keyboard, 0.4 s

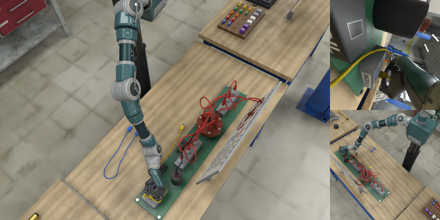R -133 1318 348, -53 43 -73, 82 1 -58, 6, tips 18 32 107, 18 60 109, 6 45 62, -10 43 56, -22 42 51. Base. Camera 2181, -4 85 53, 100 5 0

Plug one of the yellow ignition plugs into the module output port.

> w2 z10 thumb -3 -25 9 index -6 29 11 middle 0 -2 11 ring 0 -2 7 little 0 -1 4
